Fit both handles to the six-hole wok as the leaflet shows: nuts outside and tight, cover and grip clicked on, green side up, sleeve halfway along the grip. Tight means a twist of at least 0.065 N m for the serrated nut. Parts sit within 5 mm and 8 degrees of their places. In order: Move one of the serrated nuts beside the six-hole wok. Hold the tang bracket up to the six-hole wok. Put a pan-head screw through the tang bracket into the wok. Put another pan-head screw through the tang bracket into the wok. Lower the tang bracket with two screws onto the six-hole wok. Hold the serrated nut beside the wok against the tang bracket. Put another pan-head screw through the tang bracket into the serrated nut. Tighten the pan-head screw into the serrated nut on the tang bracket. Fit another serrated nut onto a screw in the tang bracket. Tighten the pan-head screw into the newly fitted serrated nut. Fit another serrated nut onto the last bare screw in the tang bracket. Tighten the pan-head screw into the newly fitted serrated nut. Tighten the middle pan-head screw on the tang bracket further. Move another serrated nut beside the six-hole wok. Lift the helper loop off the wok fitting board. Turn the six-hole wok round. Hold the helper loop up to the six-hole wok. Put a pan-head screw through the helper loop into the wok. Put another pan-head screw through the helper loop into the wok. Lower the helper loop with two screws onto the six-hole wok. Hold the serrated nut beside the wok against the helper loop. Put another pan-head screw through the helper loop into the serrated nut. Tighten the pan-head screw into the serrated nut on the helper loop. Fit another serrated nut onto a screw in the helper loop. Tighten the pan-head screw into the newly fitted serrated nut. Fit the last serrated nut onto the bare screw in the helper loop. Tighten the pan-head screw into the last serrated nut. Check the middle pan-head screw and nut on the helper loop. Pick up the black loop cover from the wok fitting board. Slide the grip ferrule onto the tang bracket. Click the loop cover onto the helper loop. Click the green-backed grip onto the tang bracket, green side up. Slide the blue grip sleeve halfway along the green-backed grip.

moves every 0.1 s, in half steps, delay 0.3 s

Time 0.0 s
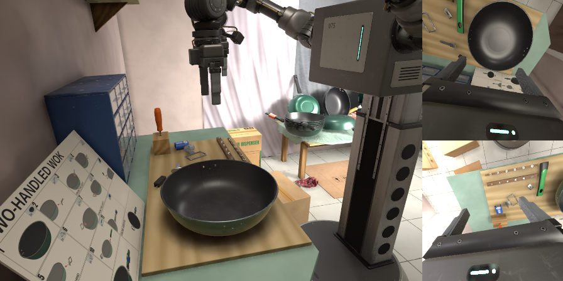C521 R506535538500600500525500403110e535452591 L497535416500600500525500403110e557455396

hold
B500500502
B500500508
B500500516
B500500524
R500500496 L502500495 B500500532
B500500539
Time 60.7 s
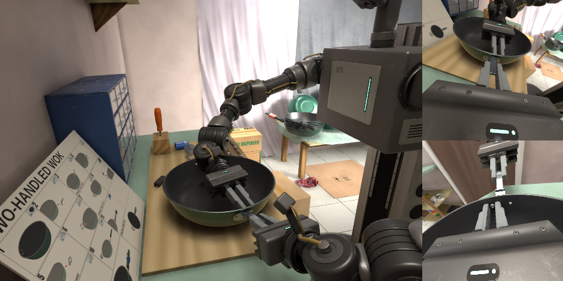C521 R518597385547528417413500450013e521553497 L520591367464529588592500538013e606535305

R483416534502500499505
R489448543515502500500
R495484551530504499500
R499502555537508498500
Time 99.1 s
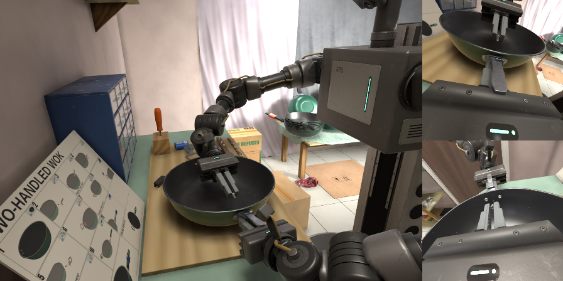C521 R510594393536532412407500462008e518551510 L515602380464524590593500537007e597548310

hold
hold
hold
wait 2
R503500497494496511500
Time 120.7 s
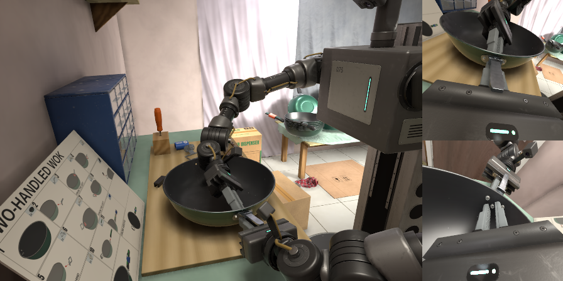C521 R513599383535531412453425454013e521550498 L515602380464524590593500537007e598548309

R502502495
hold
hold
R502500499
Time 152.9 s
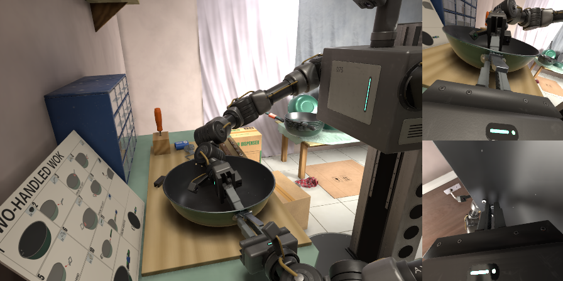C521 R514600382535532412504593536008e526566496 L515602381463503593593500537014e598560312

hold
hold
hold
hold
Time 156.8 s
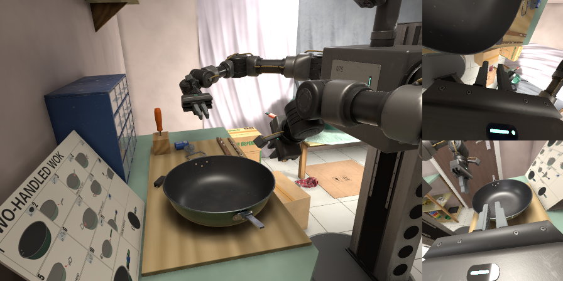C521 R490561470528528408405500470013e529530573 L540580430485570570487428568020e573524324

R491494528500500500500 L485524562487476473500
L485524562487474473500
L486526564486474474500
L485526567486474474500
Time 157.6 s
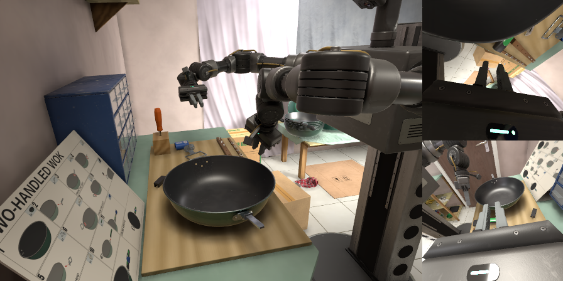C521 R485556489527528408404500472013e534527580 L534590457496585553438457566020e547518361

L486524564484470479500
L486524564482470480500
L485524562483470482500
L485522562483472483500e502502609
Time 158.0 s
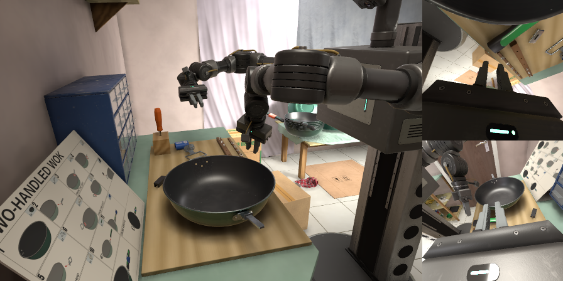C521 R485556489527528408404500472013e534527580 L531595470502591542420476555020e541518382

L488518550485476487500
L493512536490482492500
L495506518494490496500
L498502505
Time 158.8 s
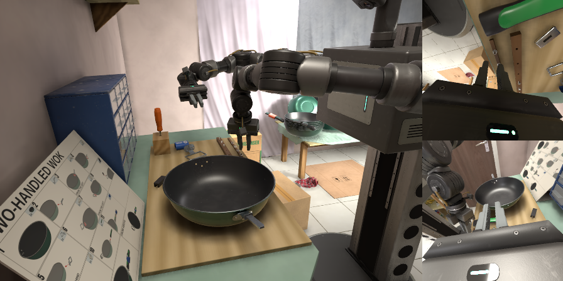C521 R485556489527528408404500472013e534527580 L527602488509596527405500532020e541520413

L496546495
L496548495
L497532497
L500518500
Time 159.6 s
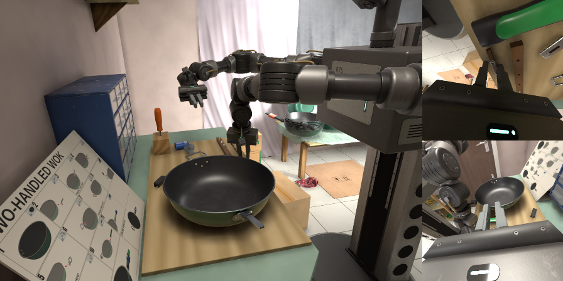C521 R485556489527528408404500472013e534527580 L527611487509596527405500532020e540526413

L499498498
hold
hold
hold
L502500499500500500480
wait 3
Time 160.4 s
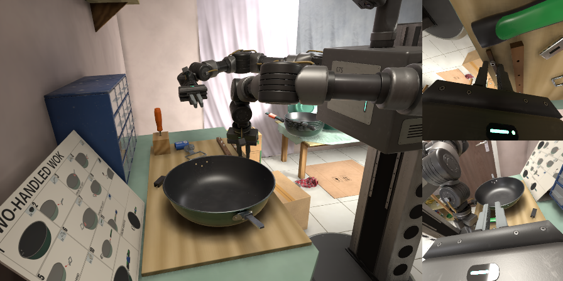C521 R485556489527528408404500472013e534527580 L526611487509596527405500532020e540527413

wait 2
L500486500503504503500
L498462501510512507500
L496434502515520513500
L497412503517524517500
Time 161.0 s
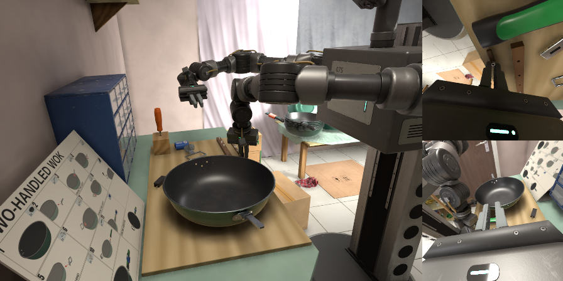C521 R485556489527528408404500472013e534527580 L527611487509596527405500532007e540527413

L500406500518526520500e503444450
L503422492518528520500e504452443
L505440478519528522500e505466429
L508452465519528522500
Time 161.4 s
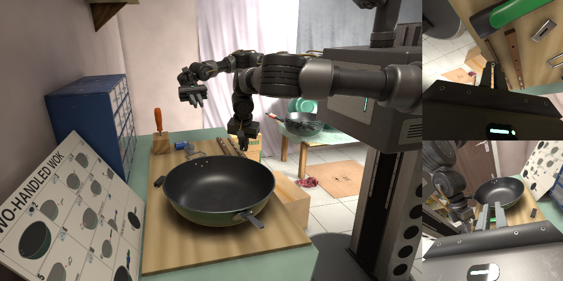C521 R485557489527528408404500472013e534527580 L526599488505594534410489542007e540520406

L512460450518526525500
L515470438516526526500
L518478425516526526500
L520486420516524526500
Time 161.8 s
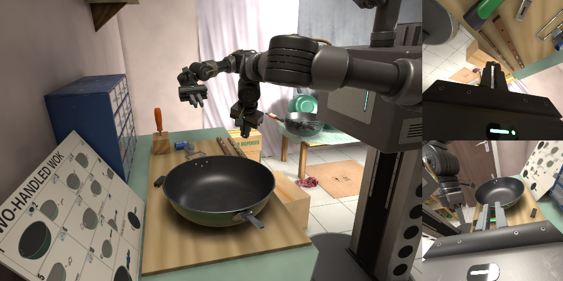C521 R485557490527528408404500472013e534527580 L527586484498589546423469556007e541512392

L520490416514524526500
L522490415513522529500
L523488417513522529500e554520383
L521488417513522529500e561524390
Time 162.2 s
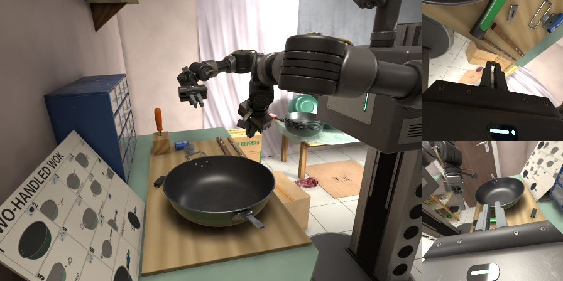C521 R485556490527528408404500472013e534527580 L530581470491582557442449563007e545513369

L520488416512522530500e570528390
L522490415512520532500e581538390
R507504477500498500500 L522490415513520534500e592536398
R520514433500494500500 L521490417511518533500e598540402
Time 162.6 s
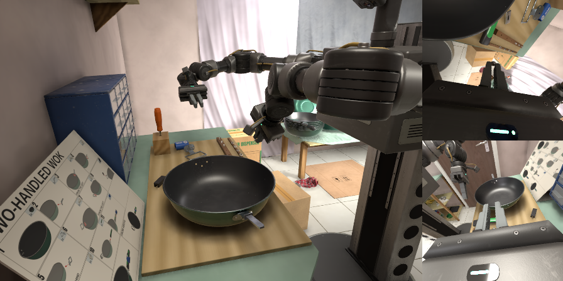C521 R485556489527528408404500472013e534527580 L534578452485573566464433565007e555518346

R529522401500492500500 L520490416511518533500e606540411
R532524388500492500500 L518492415510516535500e612538419
R532526388500492500500 L517496413511516537500e620536427
R535524389501492502500 L516498415511514537500
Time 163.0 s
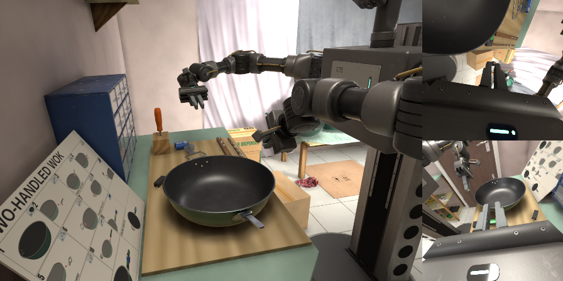C521 R486558484528528408404500471013e532528578 L539576435479563575490422562007e572525324

R533526390500492500500 L515504414508514536500
R531522391500492500500 L511506415508512536500
R531526391500492500500 L511510414506512537500
R531524391500492500500 L511512414507510539500
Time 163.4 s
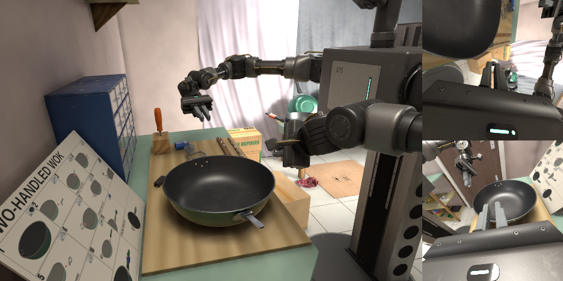C521 R492563461534528410406500465013e525532566 L542575417473551582516419556007e596533309

R533524390500492500500 L509514414507510539500
R533524390500494500500 L508516413507508539500
R532526393500494500500 L505516412507508539500
R530524394500492500500 L506520409505506540500
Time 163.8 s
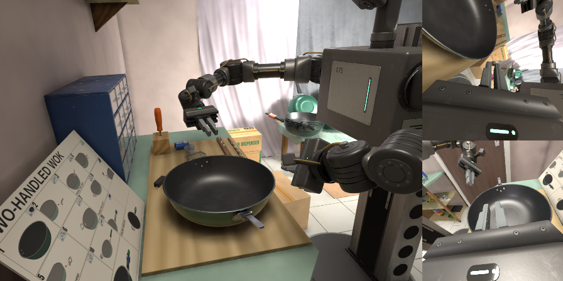C521 R498568439540528413409500459013e519536549 L544577400468539586542424550007e617537303

R529526401501492502500 L504526412505504540500
R528534412501494502500 L496530420505502540500
R527542426498496501500 L489536434505502540500e494514501
R523552441 L485542449504500538500e475520503
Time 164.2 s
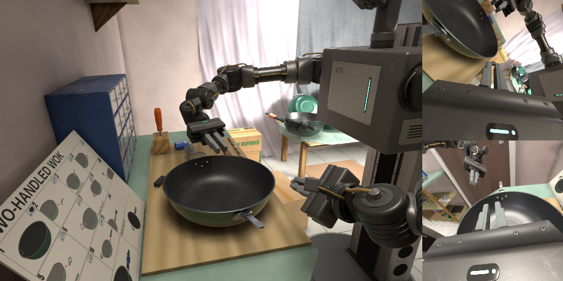C521 R505573416545528415411501454013e516539529 L545580381464525590564436543007e631539301

R521560451500500500500 L475550461504500538500
R521564459 L465562468505498540500
R520558467 L452562482503498534500
R514546478 L441546505501496522500
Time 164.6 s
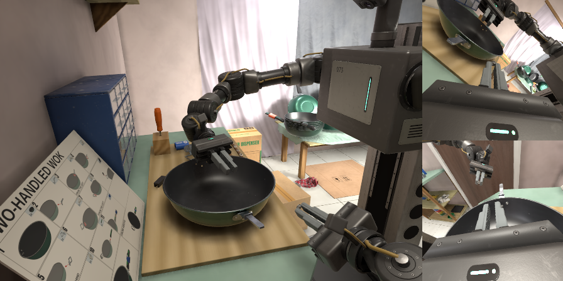C521 R510581400548528417413500450013e517545513 L543587367460511591580455540007e630542302

R506526489 L435524535
L437510558501498502500
R500502500 L449502561
L463498548
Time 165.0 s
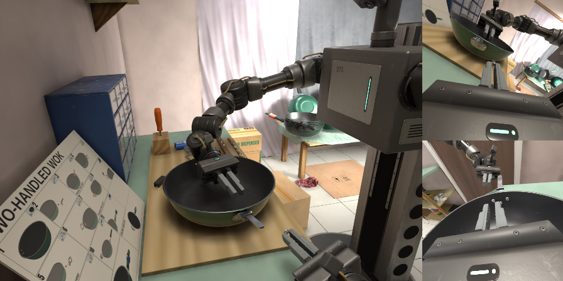C521 R513593393548528417413500450013e519552505 L535599363458500591588473540007e618553305

L479498530
hold
hold
L500500500
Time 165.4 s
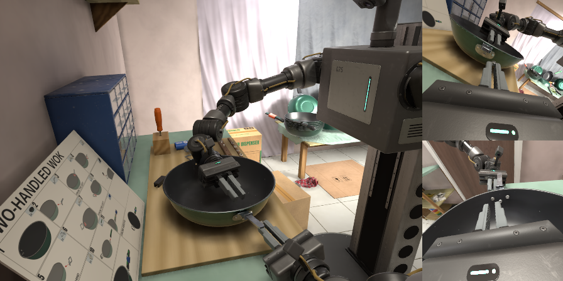C521 R514594392547528417413500451013e520553504 L524600374458499591587473540007e609558308

hold
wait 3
R508502488 L500500504507504490500
R515506475 L499500507513508481500
R520510467 L498500510517508475500
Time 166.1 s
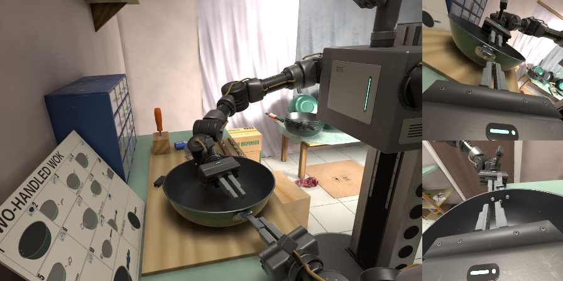C521 R514594392547528417413500451013e520553504 L523600376458499591587473541007e608558308

R518512467496498506500 L498498510518508472500
R510508480480490533500 L498498510518510472500
R506502493461480564500 L498498510516510473500
R501500502452472582500 L497498512516510473500
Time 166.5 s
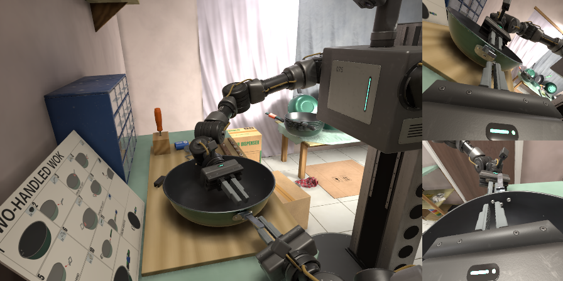C521 R516595388548528417413500450013e521554500 L523600377461497592585461535007e606560310

R501500502451470584500 L498498510514510474500
R500498500450470587500 L500500509511508477500
R502500499449470585500 L498500505507506486500
R500498500449472585500 L499500503504502494500
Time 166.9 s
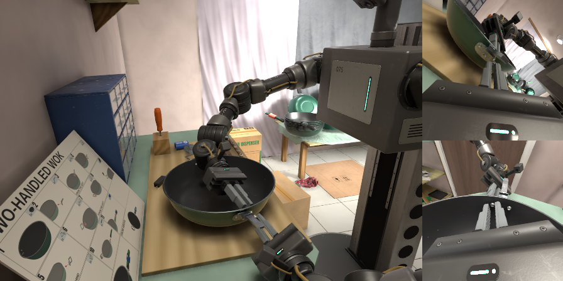C521 R518596386547528416427458445013e521552498 L522600379466494594577441524007e604563311

R500500500451472580500e503488483
R504502494469482552500
R509504487
R508504490499500503500
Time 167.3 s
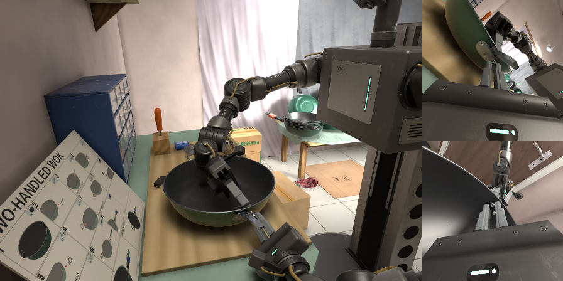C521 R518596385547528416480411459013e521549496 L522600380470492595571431517007e603565312

R503502497
hold
hold
hold
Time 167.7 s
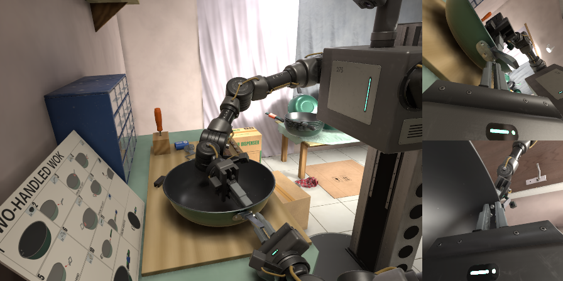C521 R519597384547528417505405471013e522549492 L522600380469492595571431517007e603565312

L497498503
L497498508
L497498508
L498498505
L497498503
hold
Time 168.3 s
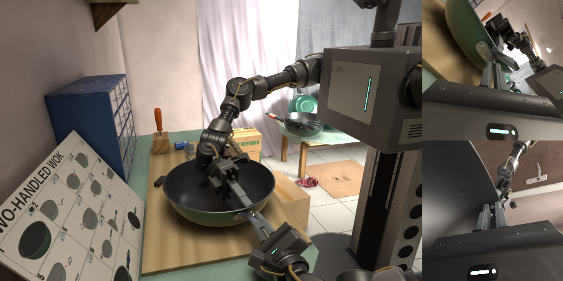C521 R519597384547528416505405470013e522548492 L521600381470492595571431517007e602565312

L499498503
L499498503
hold
hold
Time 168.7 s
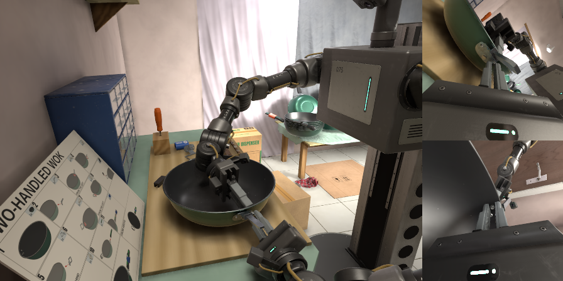C521 R519597384547528416505405470013e522548492 L521599382470492595571431517007e602565313

R500500500500500500487
hold
hold
hold
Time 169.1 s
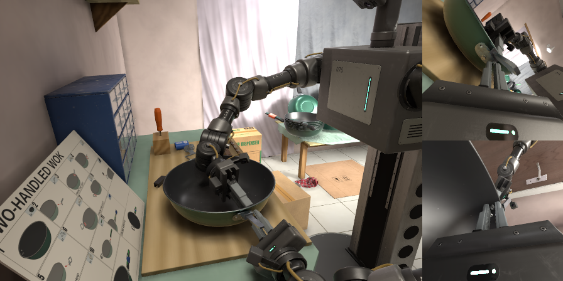C521 R519597384547528416505405470013e522548492 L521599382469492595571431517007e602565313

hold
R502500499
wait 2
R502500499521512464500
R502500499543524427500
R500500500554532407500
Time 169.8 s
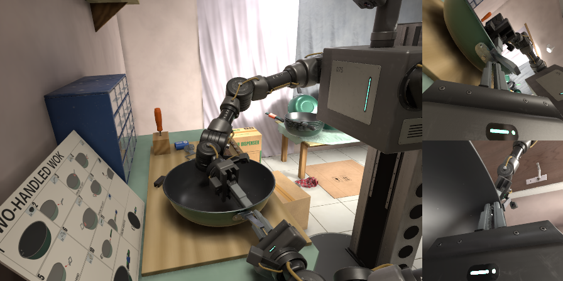C521 R519597384547528416504405470008e522549492 L521599382470492595571431517007e602565313

R500500500555532404500
R500500500554532407500
R502500499554532407500
R502498499556532406500
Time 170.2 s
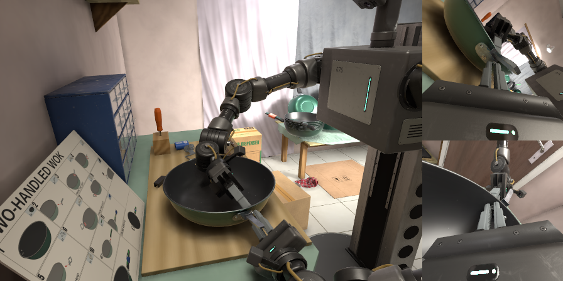C521 R519597383547528416454427449008e522550494 L521599382469492595571431517007e602565313

R500500500556532406500
R500500500556532406500
R500498500556534406500 L500502500499500498500
R500498500556534406500
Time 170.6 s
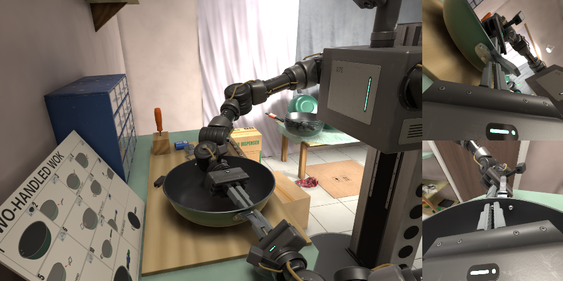C521 R519597383547528417414493449008e522554496 L521599382469491595571432517007e602565313

R500498500554532407500
R499498498552532408500
R499498498553532405500
R499498498553532405500
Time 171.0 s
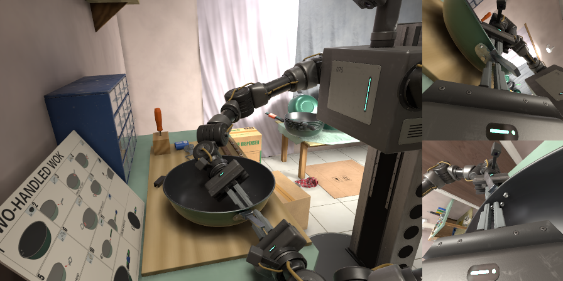C521 R519597384547529417426564481008e523557496 L521599382470491595571431516007e602565313

R501498497552530412500
R502498499533520443500
R502498499511508477500
hold
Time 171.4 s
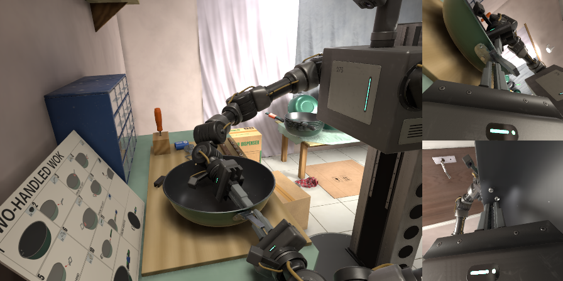C521 R519597384547529417483596523008e525561494 L521599382470491595571431516007e602565313

hold
R499498503
R497496503
hold
hold
